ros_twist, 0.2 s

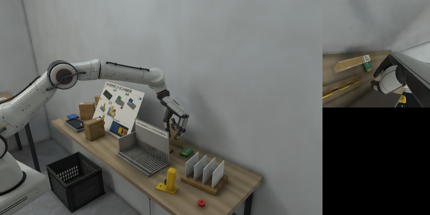R 668 -418 114, -30 6 -95, 38 -91 -18, 3, tips 21 48 177, 22 84 178, 9 62 105, -14 57 94, -30 55 85. Base. Camera -225 -934 643, 79 51 -35, 54 -84 -3

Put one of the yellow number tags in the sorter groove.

twist: {linear: {x: 0.012, y: 0.035, z: -0.028}, angular: {x: 0.09, y: -0.32, z: 0.60}}
gripper: {position: 0.004}
thumb: {thumb_x: 0.000, thumb_y: 0.000, thumb_z: 0.000}
index: {index_x: 0.000, index_y: 0.000, index_z: 0.000}
middle: {middle_x: 0.000, middle_y: 0.000, middle_z: 0.000}
ring: {ring_x: 0.000, ring_y: 0.000, ring_z: 0.000}
little: {little_x: 0.000, little_y: 0.000, little_z: 0.000}
cmd_vel: {linear: {x: 0.000, y: 0.000}, angular: {z: 0.00}}
